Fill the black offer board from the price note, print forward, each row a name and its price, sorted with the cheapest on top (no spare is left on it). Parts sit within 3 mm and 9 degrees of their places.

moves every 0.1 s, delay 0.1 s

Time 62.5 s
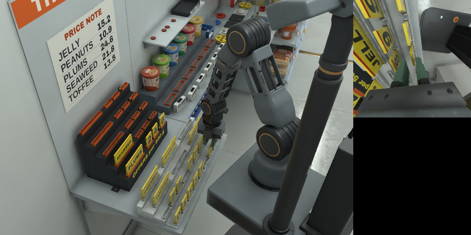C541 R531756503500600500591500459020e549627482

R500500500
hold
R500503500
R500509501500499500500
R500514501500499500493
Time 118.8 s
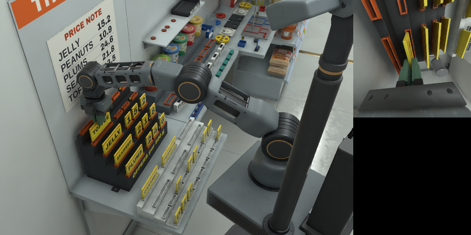C541 R429714488500600500592500460005e510654465

hold
hold
hold
R501502499
R501504499500499500500
R500505499
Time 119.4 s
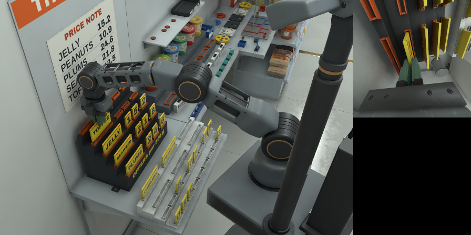C541 R430715487500600500592500460005e511654465

R500506500
R500506500
R500505500
R500505500
R500504500
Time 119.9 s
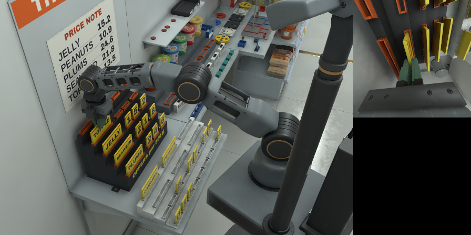C541 R430718487500600500592500461005e510654465

hold
hold
R500501500500500500510
R500501500500500500508
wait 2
R500497500500500500507
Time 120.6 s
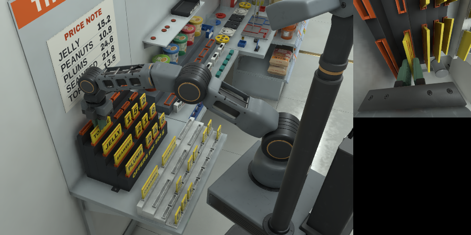C541 R430718487500600500592500461013e510654465

R500486500
R503479499
R516487493
R529499486
R538509482
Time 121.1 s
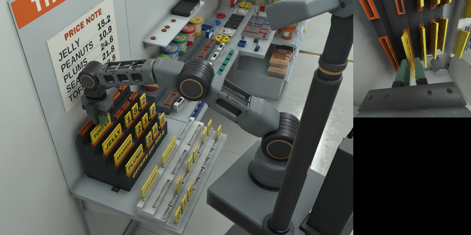C541 R432713486500600500592500461020e513649464

R541515480
R542519480500500500500
R542520480
R543521481
R543522481
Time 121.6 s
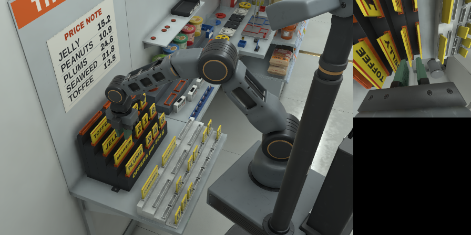C541 R455721476499600500592501461020e527631459

R542522481
R541521481
R541522481
R541522482
R541523482
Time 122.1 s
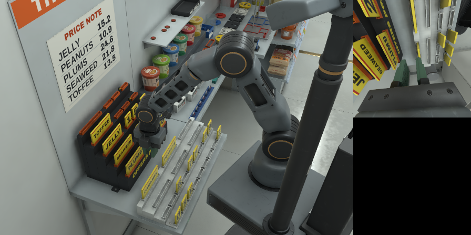C541 R478733466499600500592501461020e537623455

R540524481
R539524481
R538525482
R535526484499501500500
R529525486
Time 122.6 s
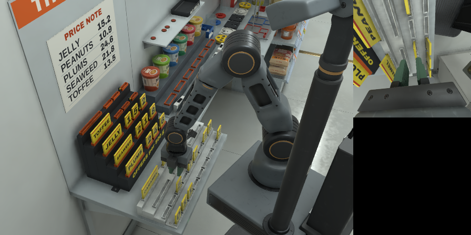C541 R500746457500600500592501460020e540622451

R520522490
R512517494
R505509498
hold
R500500500
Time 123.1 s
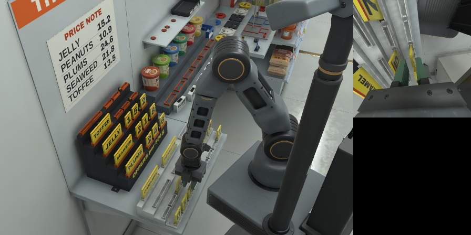C541 R510757452500600500591500460020e533625451

hold
R500501500
R500508500
R500514500500500499493
R500513500
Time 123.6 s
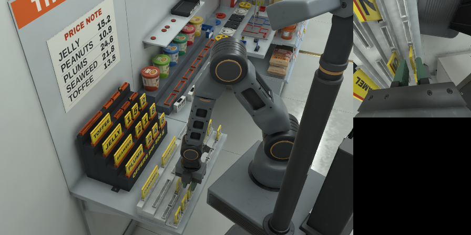C541 R510759452500600500592500460020e532627451

R500510500
hold
R500501500
hold
hold
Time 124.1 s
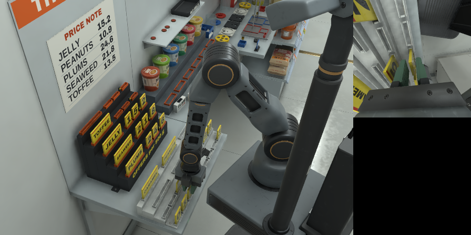C541 R510763452501600500592499460020e527630451

hold
R500500500501500500487
hold
hold
hold
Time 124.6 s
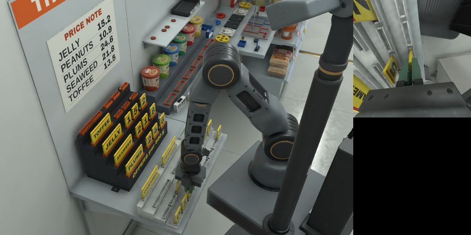C541 R510763452500600501592500460005e527630451

R500493500
R500482500
R498471503
R495465506
R488463512
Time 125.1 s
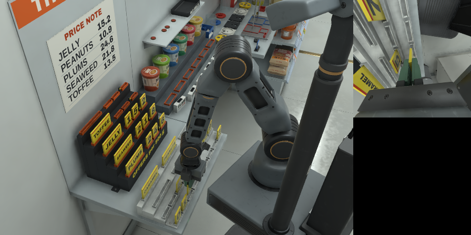C541 R510753453500600501592500460005e535625450

R481463519
R475465524
R472468527
R470472529
R468475530
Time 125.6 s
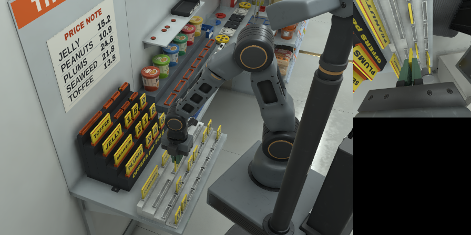C541 R497734464500600500592500460005e548618453

R468477531
R468478531
R467480531
R466481532
R466482532
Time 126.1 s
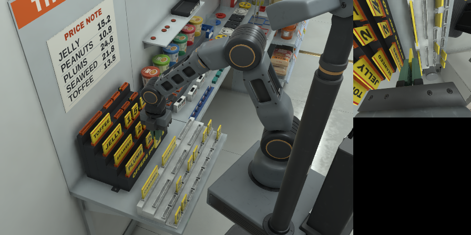C541 R479722481501600500592499460005e543621458

R466482532
R466483532
R465484533
R465486533
R464489534
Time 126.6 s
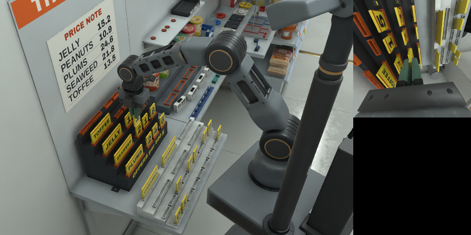C541 R459712498501600500592499460005e532629466

R465494532501499501500
R467499530
R474505523
R482511515
R490510507
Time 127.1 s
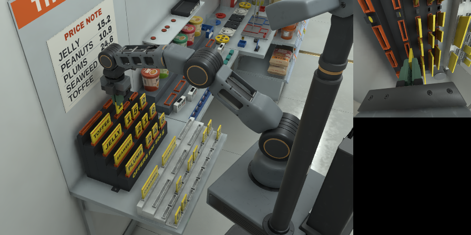C541 R442712513500600500592500461005e518648476

hold
R500500501
hold
R500500500
R500501500
R500503500499501500500
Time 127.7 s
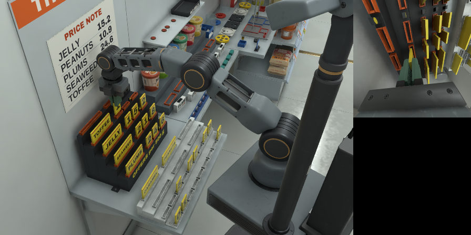C541 R441714514500600500592500461005e516652477

R501505500
R501506500
R500506500
R500506500
R500506500
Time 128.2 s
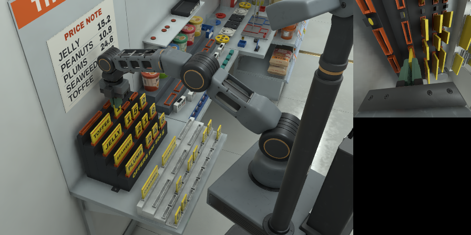C541 R441716514500600500592500460005e516653477

R500504500
R500502500
hold
hold
R500500500500500500510
R500500500500500500508
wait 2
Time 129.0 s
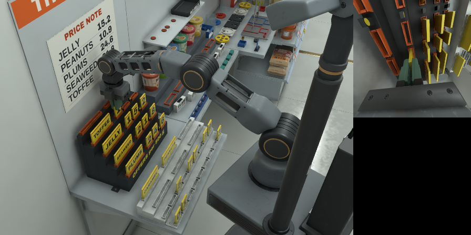C541 R441718514500600500592500460006e515653477

hold
hold
R500496500500500500507
R500485500
R506480501
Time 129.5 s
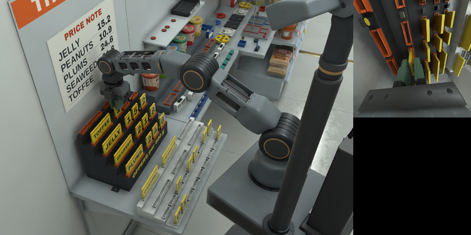C541 R441718514500600500592500460013e516653477

R521488503
R536500504
R545509505
R548514505
R548516506
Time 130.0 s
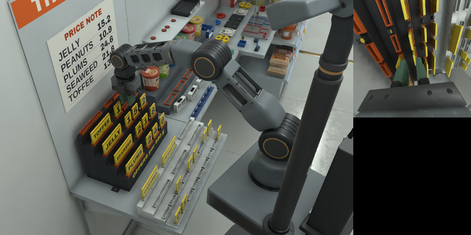C541 R457715517500600500592500460020e528637476

R548517506
R548518506
R547519506
R547519506
R547519506
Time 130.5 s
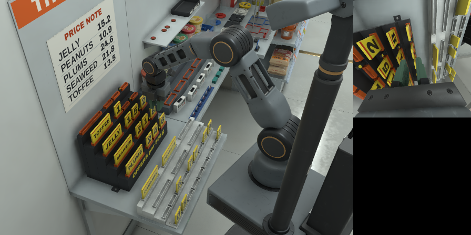C541 R483725521499600500592500460020e540628477

R547519506
R546519506
R546520506
R546521506
R546521506
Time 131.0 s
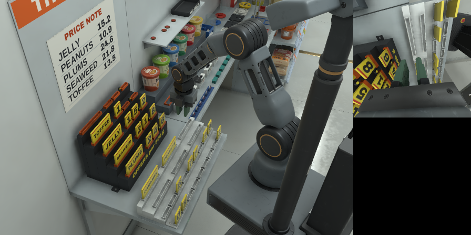C541 R509736525499600500592500460020e549626481

R546522506
R546523506
R543523505
R539524505
R533523504
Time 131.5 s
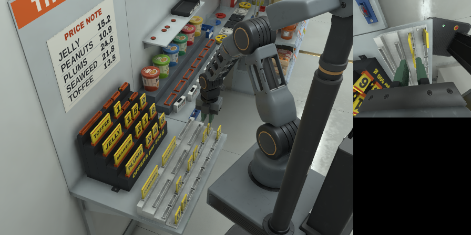C541 R533749528499600500592501460020e556628489

R523520502
R512515501
R504508500
hold
R500499500
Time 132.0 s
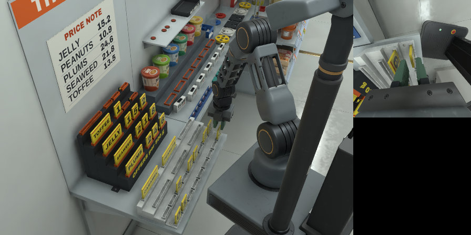C541 R542757529500600500592500460020e557632494

hold
hold
R500508501
R500515501500500499493
R500515501
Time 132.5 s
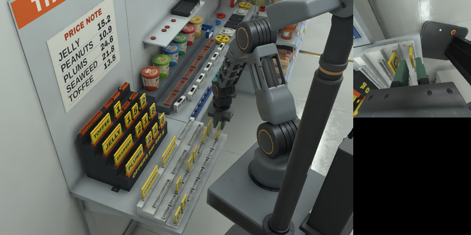C541 R542758530500600500592500460020e557632495

R500510500
R501505500
hold
R500500500
R500500499501499500487
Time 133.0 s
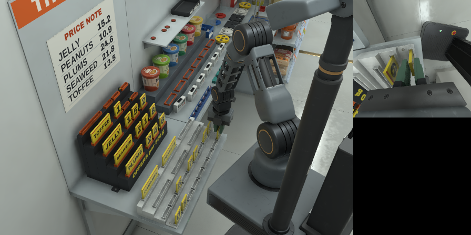C541 R542763530501600500592499460013e556636498

hold
R500500500500500500500
hold
R500498500
R500488500
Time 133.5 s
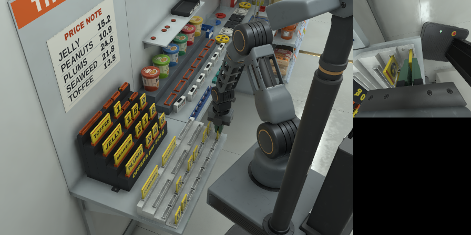C541 R542763530501600500592500460005e556635498

R499477500
R495468500
R488463500
R478462499
R469463499
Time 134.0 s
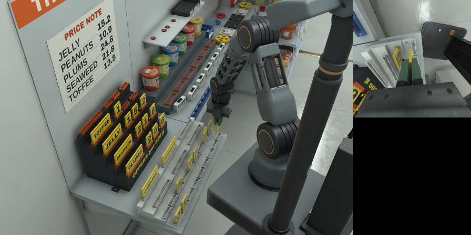C541 R540750530500600501592500460005e558628489

R463466499
R459469498
R456472498
R455475498
R455477498
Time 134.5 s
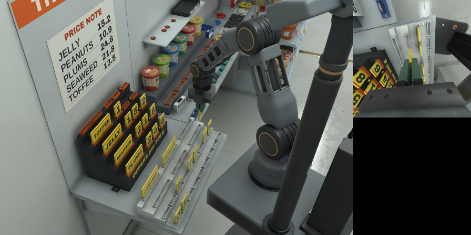C541 R519731528501600501592499460005e554623478

R454479498
R453480498
R452481498
R452482499
R452483499
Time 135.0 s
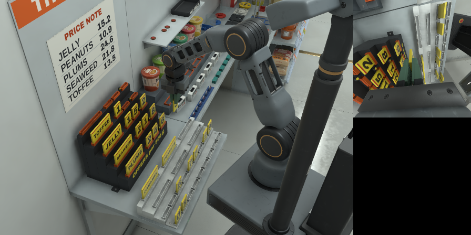C541 R491718526501600500592499460005e543627477

R452484499500500501500
R451486500
R450489501
R450493502
R453498504
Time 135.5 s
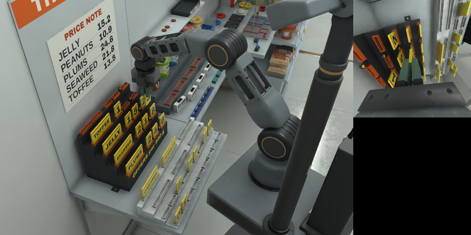C541 R466711525501600500592499460005e532635479

R458504505
R469509505
R480511505
R490507504
hold
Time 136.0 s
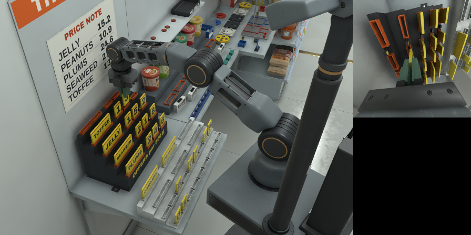C541 R447714527501600500592499461005e518654483

hold
hold
hold
hold
R501501501
R501504501
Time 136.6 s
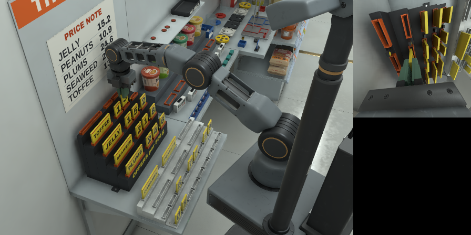C541 R446714527500600500592500461005e518655483

R501505501
R500505500
R500505500
R500506500
R500506500
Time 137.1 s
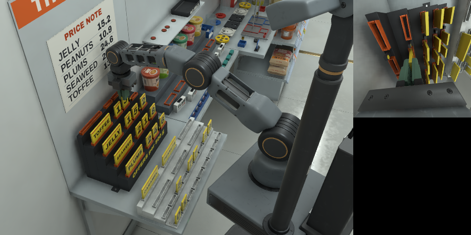C541 R446717527500600500592500461005e518655483

hold
hold
hold
R500500500500500500510
R500500500500500500508
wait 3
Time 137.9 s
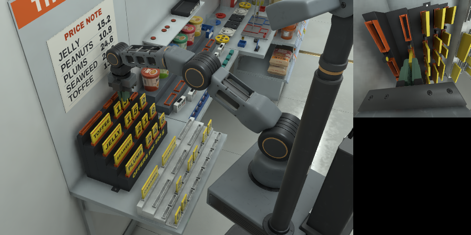C541 R446718527500600500592500461008e517656484

hold
R501495500500500500507
R501484500
R504478495
R511484484
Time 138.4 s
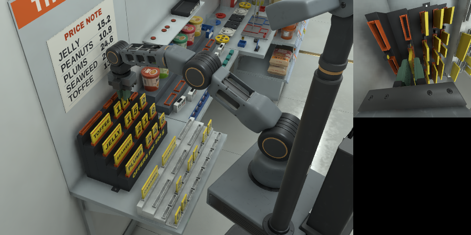C541 R447714527500600500592500461013e519653483

R519495472
R524506465
R526514462
R527519462
R528521462499500500500
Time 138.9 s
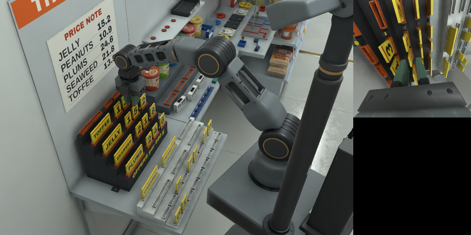C541 R459716511500600501592500460020e529634472

R528522463
R527523463
R526523464
R526523464
R527523464
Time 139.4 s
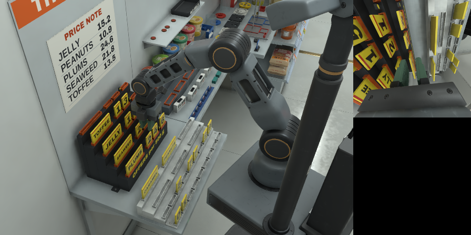C541 R472727493500600500592500460020e535627465

R527523465
R526524465
R525524464
R525524464
R525523466
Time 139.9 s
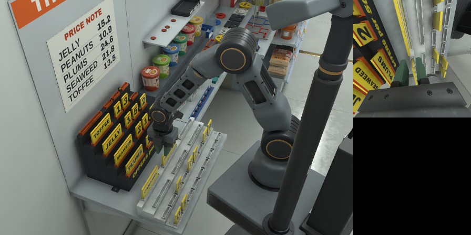C541 R488740473500600500592500460020e538624458

R523523468
R519520472
R514516480
R509511488
R503505495
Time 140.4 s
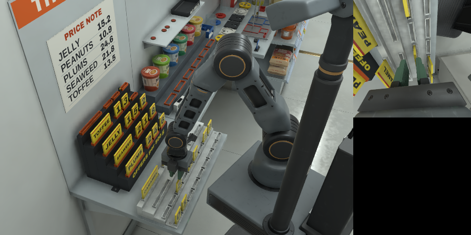C541 R499751458500600501592500460020e535625453

hold
hold
R501507501
R501514501499501500493
R500514500
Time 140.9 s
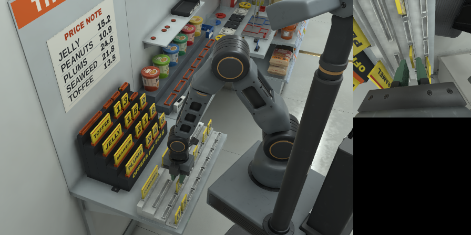C541 R500754457500600500592500460020e533626452

R500511500
hold
hold
hold
R500500500500500500487
